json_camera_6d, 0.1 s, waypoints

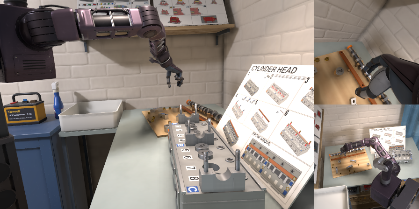R 89 -102 1057, 5 98 20, 85 -15 50, 45, tips 13 11 105, 20 68 105, 5 68 105, -8 34 55, -18 32 50. Base. Camera 294, -5 -98 -21
{"arm": {"position": [0.089, -0.102, 1.057], "rotation": [-0.521, -0.147, 0.841, 0.852, -0.147, 0.503], "gripper": 0.045, "thumb": [0.013, 0.011, 0.105], "index": [0.020, 0.068, 0.105], "middle": [0.005, 0.068, 0.105], "ring": [-0.008, 0.034, 0.055], "little": [-0.018, 0.032, 0.050]}, "base": [0.000, 0.000, 0.000]}

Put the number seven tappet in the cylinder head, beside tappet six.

{"arm": {"position": [0.089, -0.112, 1.110], "rotation": [-0.559, -0.145, 0.816, 0.828, -0.159, 0.538], "gripper": 0.045, "thumb": [0.013, 0.010, 0.105], "index": [0.020, 0.068, 0.105], "middle": [0.005, 0.069, 0.105], "ring": [-0.008, 0.034, 0.055], "little": [-0.018, 0.032, 0.050]}, "base": [0.000, 0.000, 0.001]}
